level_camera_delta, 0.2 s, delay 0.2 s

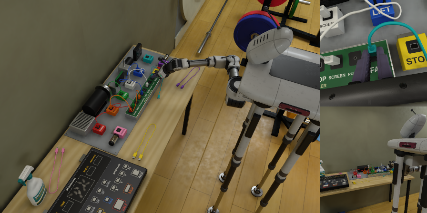R 20 1496 1603, -65 71 27, 39 0 92, 13. Base. Camera 2415, 3 75 66, 100 -4 0

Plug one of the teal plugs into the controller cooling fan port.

R499506500500500500487 B500500500
